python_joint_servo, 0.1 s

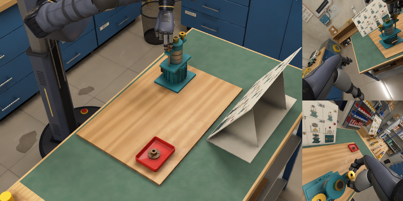R joints 119 5 -119 81 103 -102 143, 546 -77 240, -1 0 -100, 19 -98 0, 28, tips 16 25 124, 24 67 126, 6 68 125, -10 42 56, -22 42 51. L joints 87 87 -50 130 93 -87 34, 392 329 331, 0 0 -100, -99 17 0, 96, tips 15 12 123, 21 -106 124, 4 -106 125, -13 -107 122, -28 -104 102. Torso joints 725. Base. Camera 908 -1399 1261, -23 68 -70, 96 29 -3
right.servo_j([2.084, 0.088, -2.077, 1.420, 1.794, -1.781, 2.499])
right.gripper.move(0.028)
right.move_thumb(0.016, 0.025, 0.124)
right.move_index(0.024, 0.067, 0.126)
right.move_middle(0.006, 0.068, 0.125)
right.move_ring(-0.010, 0.042, 0.056)
right.move_little(-0.022, 0.042, 0.051)
left.servo_j([1.513, 1.525, -0.872, 2.274, 1.628, -1.526, 0.599])
left.gripper.move(0.096)
left.move_thumb(0.015, 0.012, 0.123)
left.move_index(0.021, -0.106, 0.124)
left.move_middle(0.004, -0.106, 0.125)
left.move_ring(-0.013, -0.107, 0.122)
left.move_little(-0.028, -0.104, 0.102)
torso.move(0.725)
base.move(0.000, 0.000, 0.000)

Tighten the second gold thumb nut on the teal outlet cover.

right.servo_j([2.141, 0.202, -2.067, 1.660, 1.595, -1.584, 2.207])
right.gripper.move(0.029)
right.move_thumb(0.015, 0.024, 0.124)
right.move_index(0.024, 0.068, 0.126)
right.move_middle(0.006, 0.069, 0.125)
right.move_ring(-0.010, 0.041, 0.059)
right.move_little(-0.022, 0.041, 0.054)
left.servo_j([1.513, 1.526, -0.873, 2.275, 1.627, -1.526, 0.600])
